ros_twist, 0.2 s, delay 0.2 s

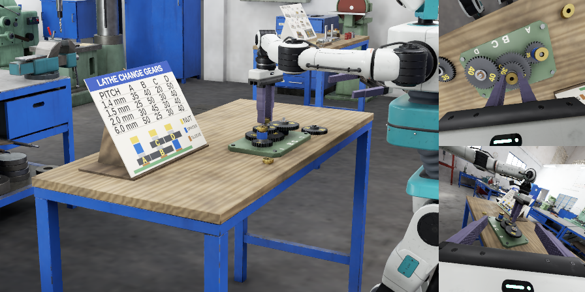R 366 -179 1036, 56 82 -7, 81 -54 22, 128. L 553 38 945, 0 0 -100, 19 98 0, 31. Base. Camera -395 2007 1441, 48 -84 -26, -87 -50 0

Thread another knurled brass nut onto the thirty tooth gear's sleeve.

right_twist: {linear: {x: 0.000, y: 0.000, z: 0.000}, angular: {x: 0.00, y: 0.00, z: 0.00}}
right_gripper: {position: 0.128}
left_twist: {linear: {x: 0.000, y: 0.000, z: 0.000}, angular: {x: 0.00, y: 0.00, z: -0.20}}
left_gripper: {position: 0.046}
cmd_vel: {linear: {x: 0.000, y: 0.000}, angular: {z: 0.00}}
